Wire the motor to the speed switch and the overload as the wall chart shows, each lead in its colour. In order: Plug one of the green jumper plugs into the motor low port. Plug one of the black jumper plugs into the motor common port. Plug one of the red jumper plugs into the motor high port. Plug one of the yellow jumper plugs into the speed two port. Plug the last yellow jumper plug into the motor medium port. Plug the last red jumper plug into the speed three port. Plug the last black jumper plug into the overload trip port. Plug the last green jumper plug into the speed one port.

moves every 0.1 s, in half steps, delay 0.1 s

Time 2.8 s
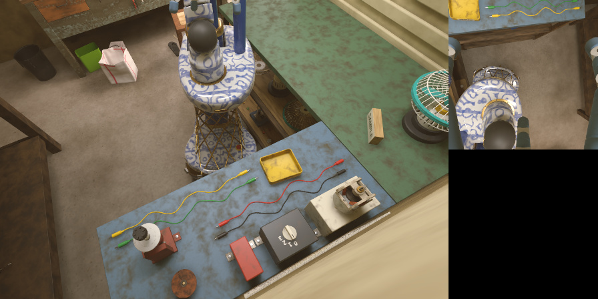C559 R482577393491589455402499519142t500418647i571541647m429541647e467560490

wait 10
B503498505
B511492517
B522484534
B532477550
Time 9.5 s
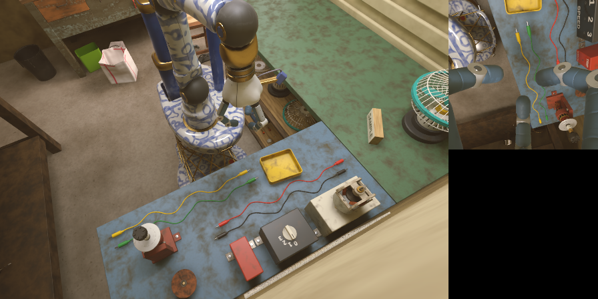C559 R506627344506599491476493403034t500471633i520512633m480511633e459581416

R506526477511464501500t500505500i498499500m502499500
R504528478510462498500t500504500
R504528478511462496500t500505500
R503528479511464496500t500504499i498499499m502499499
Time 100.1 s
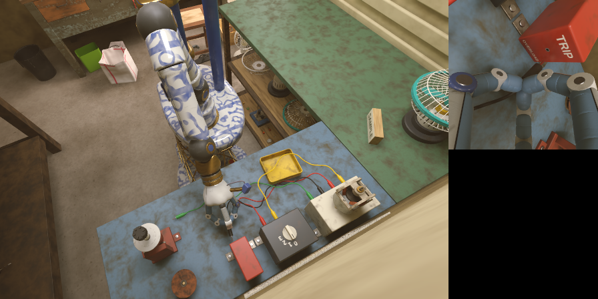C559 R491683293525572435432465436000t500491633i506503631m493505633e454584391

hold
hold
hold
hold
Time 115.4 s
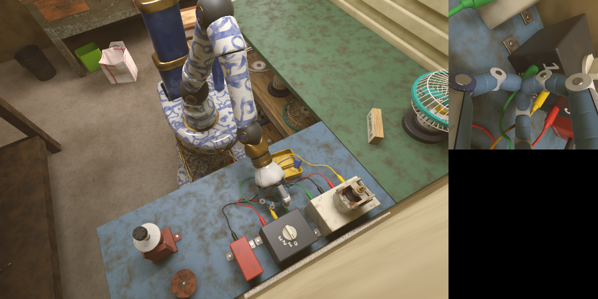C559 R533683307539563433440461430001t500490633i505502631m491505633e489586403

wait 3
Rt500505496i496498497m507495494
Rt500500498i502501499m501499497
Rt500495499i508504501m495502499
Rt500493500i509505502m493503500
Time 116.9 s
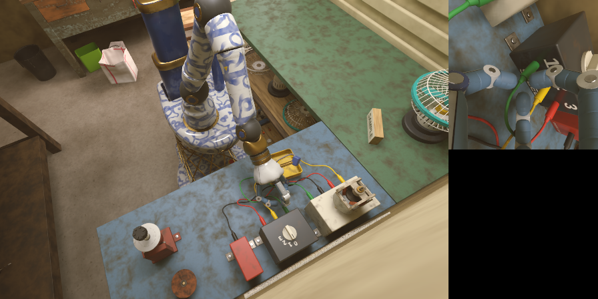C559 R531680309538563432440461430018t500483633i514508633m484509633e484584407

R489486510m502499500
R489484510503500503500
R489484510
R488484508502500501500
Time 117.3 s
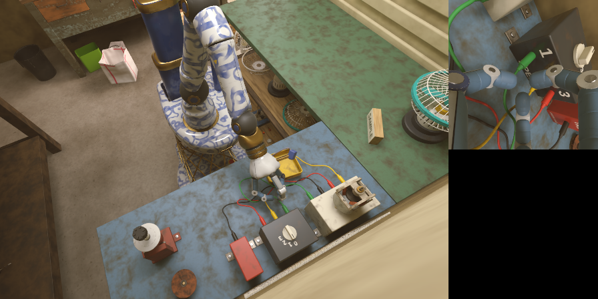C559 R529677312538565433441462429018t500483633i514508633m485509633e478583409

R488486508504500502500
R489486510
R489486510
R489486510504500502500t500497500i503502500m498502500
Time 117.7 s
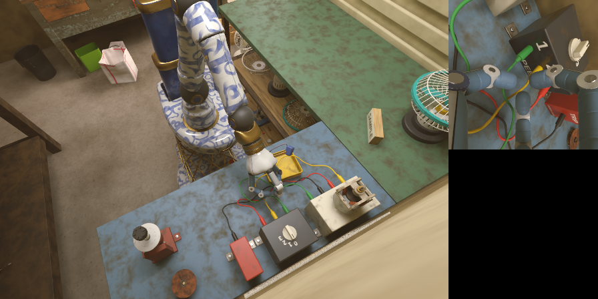C559 R526675314537566435441462428017t500483633i514508633m485508633e473582410

R490488508t500491500i508505500m493504500
R490488507503500503500t500486501i512507500m489507500
R488488508505502504500
R484488506505502504500t500494500
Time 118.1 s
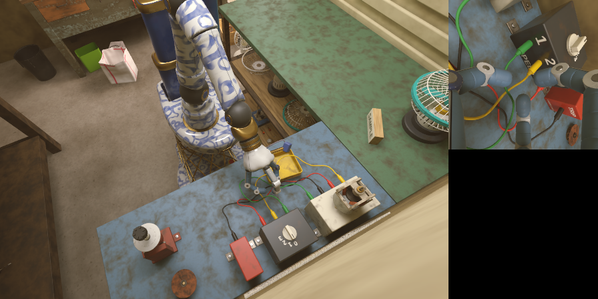C559 R524673316536568436442463427032t500475633i521512633m480512633e469581412

R484488506505500503500t500499499
R488486508t500500499e498500519
R490486508504500502500
R488488508505500504500
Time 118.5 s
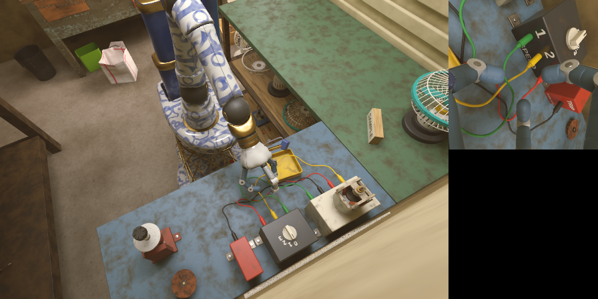C559 R522670317535571439442465426045t500469633i527515633m474515633e466581415

R490488507505500503500
R489488506504500502500
R489488506504500502500
R475478511510500507500e508504530
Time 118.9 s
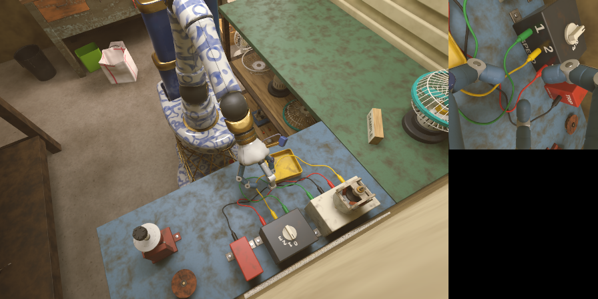C559 R519668319534574441443466425045t500469633i527515633m474515633e467581419

R454458523521500512500e520506551
R437442532527500517500e533510557
R433438535529500518500e541510545
R435442531527502517500e543510526
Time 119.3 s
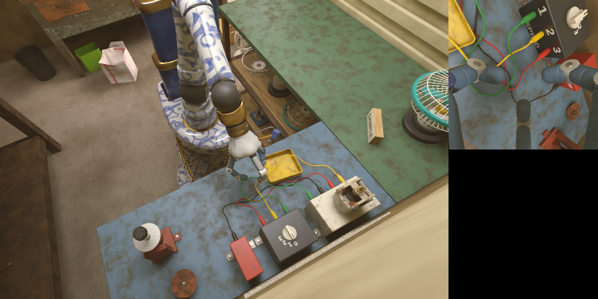C559 R509659324527584452446472421045t500469633i527515633m474515633e472583430

R438446529526502514500e541510512
R449456525521500512500e536508503
R465468519515500509500e530506501
R480480510e521504499
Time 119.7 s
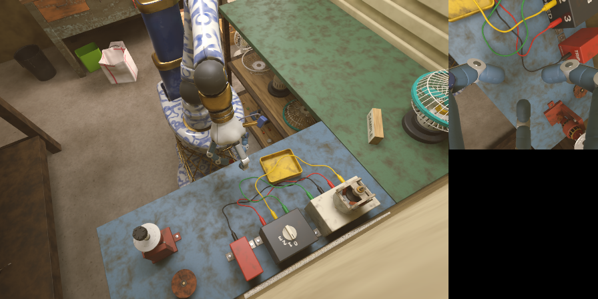C559 R498649330520592465447480417045t500469633i527515633m474515633e478584432

Re510502498
R496500500502500501500
hold
R500500500
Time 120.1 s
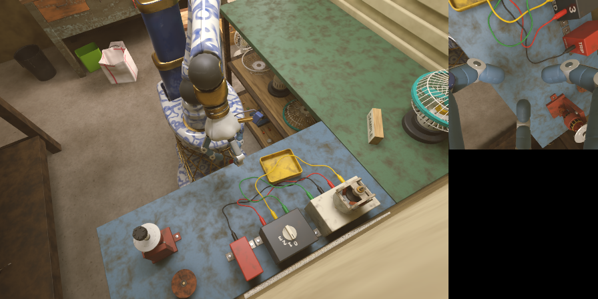C559 R496647331518593469448482417045t500469633i527515633m474515633e481585432

hold
hold
hold
hold
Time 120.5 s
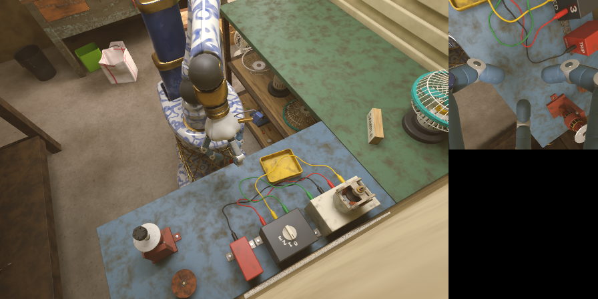C559 R496647331518593469448482417045t500469633i527515633m474515633e481585432

hold
hold
hold
hold
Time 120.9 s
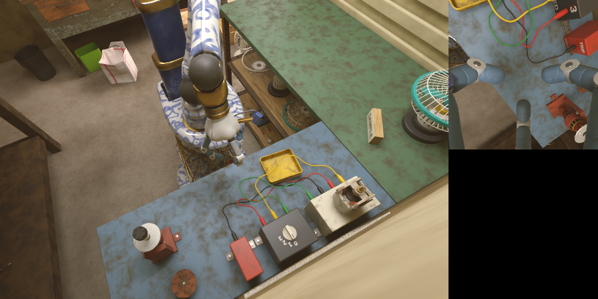C559 R496647331518593469448482417045t500469633i527515633m474515633e481585432

done
